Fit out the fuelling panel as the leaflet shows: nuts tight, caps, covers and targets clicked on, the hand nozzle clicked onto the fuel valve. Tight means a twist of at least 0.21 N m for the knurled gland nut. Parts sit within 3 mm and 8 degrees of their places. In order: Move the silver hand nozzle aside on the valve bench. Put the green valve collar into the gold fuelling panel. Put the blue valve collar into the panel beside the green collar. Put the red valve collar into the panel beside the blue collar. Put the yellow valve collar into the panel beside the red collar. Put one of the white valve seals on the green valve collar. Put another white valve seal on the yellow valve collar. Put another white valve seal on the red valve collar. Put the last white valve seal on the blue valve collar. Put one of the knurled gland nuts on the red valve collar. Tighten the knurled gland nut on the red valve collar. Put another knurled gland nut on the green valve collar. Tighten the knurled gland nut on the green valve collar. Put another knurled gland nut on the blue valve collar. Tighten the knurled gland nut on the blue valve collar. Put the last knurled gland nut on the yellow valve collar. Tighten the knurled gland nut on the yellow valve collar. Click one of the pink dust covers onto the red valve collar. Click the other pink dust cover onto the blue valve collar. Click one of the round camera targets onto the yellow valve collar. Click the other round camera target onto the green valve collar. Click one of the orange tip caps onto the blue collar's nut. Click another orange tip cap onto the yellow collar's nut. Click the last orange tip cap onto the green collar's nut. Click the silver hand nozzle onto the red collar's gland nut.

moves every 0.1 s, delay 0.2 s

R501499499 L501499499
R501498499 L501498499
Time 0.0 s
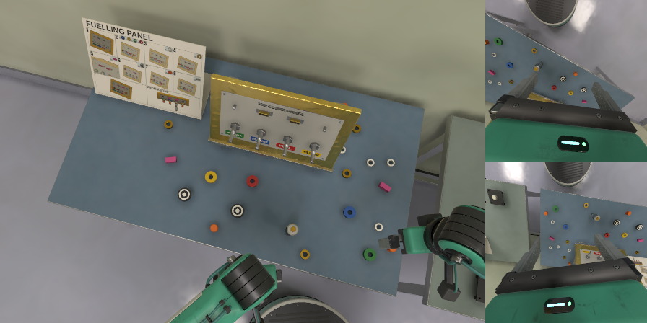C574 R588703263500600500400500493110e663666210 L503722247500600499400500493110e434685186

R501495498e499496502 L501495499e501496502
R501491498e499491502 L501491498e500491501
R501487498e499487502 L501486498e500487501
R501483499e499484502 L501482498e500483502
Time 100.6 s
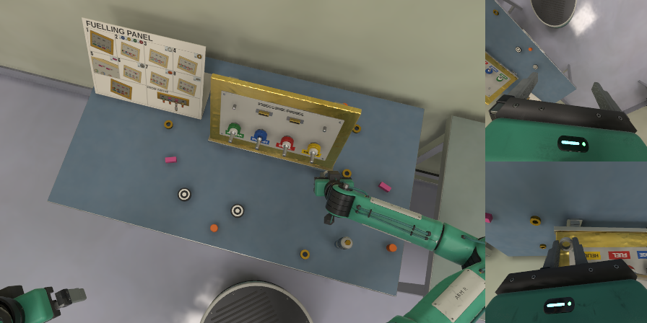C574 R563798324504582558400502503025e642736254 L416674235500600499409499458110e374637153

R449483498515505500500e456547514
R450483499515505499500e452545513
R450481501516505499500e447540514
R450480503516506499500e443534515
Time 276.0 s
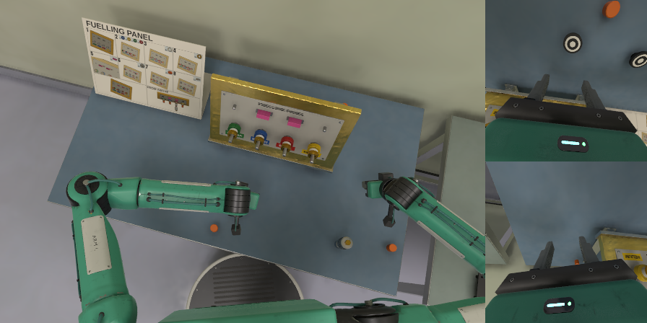C574 R604794316498594534400500493051e662716228 L499802304505598517403500526066e404735294

L494530483489499503500e504513496
L498526493494499501500e505512496
L499515498
hold
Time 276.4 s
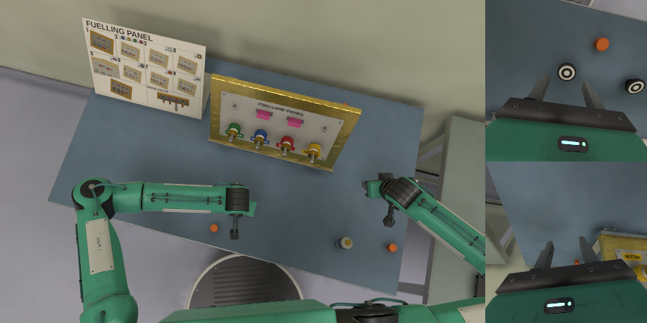C574 R604794316498594534400500493051e662716228 L497814296500600500403500525066e405740292

L499499499
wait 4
L499499500
hold
hold
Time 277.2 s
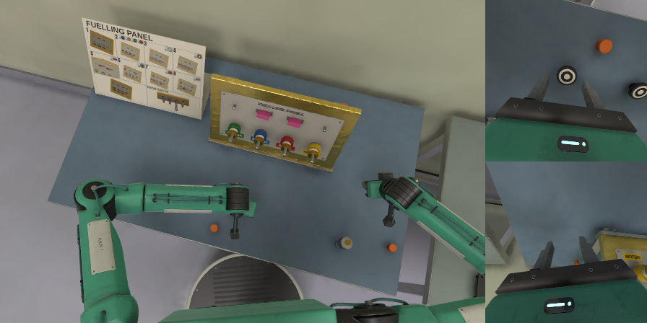C574 R604794316498594533400500493051e662716228 L497816296500600500403500525066e405741292

hold
L499507500
L498514500
L498518500
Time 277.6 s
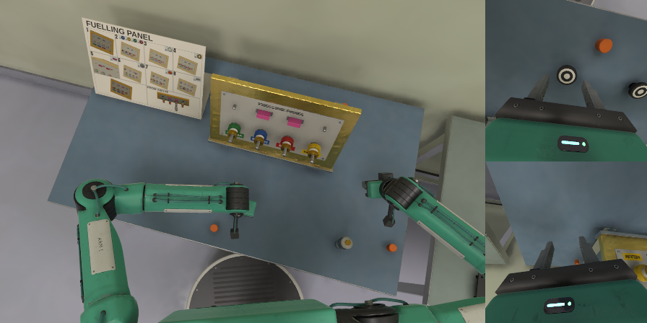C574 R604794316498594534400500493051e662716228 L497817297500600500403500525066e405741292

L499518500
L499515499500501500500
L499510498
hold
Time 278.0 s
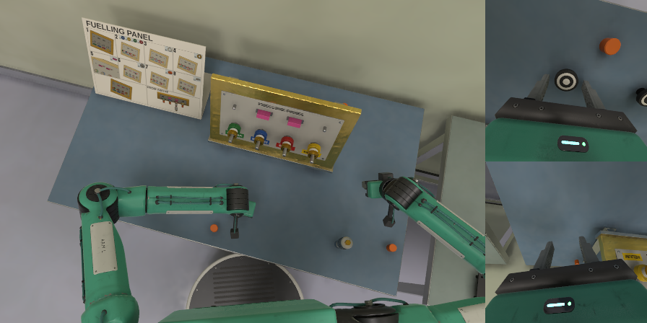C574 R604794316498594534400500493051e662716228 L496824297500600500403500526066e406745290

L499501499
L499499500500500500460
L499499499500500500460
L500499499500500500460
